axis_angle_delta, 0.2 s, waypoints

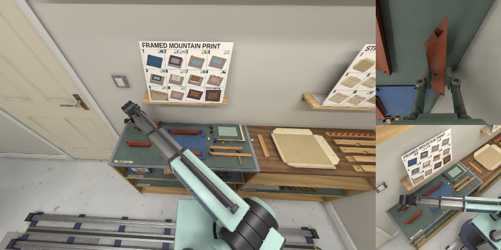R 648 503 76, 24 -16 -96, 94 30 18, 30. Base. Head 2 50. Camera 32 173 829, 64 3 -77, 4 -100 0

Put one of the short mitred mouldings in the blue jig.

position: -3.0 -4.8 0.8; rotation: -0.15 -0.12 0.98 21.9; gripper: 0.0
